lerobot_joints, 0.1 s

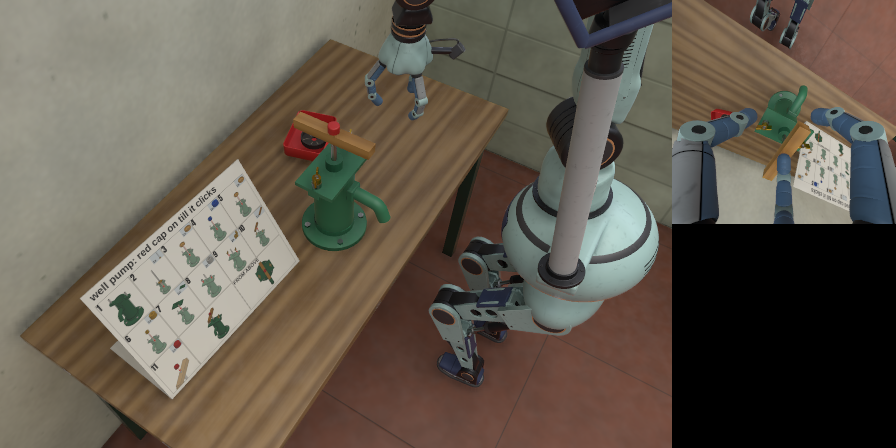R joints -36 -10 105 -6 77 -53, 285 185 1130, 0 -1 -100, 0 100 -1, 69, tips 0 -43 146, 37 21 146, -37 21 146. Torso joints 210. Base. Camera -79 982 1897, 32 -50 -80, -84 -54 0
{"j1.pos": -35.7, "j2.pos": -10.0, "j3.pos": 105.5, "j4.pos": -6.4, "j5.pos": 76.7, "j6.pos": -53.4, "grip.pos": 49, "thumb_x.pos": 0.0, "thumb_y.pos": -42.5, "thumb_z.pos": 146.3, "index_x.pos": 36.8, "index_y.pos": 21.5, "index_z.pos": 146.1, "middle_x.pos": -37.4, "middle_y.pos": 21.4, "middle_z.pos": 146.3, "t1.pos": 209.7, "forward.pos": 0.0, "left.pos": 0.0, "turn_left.pos": 0.0}

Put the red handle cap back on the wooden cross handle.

{"done": true}
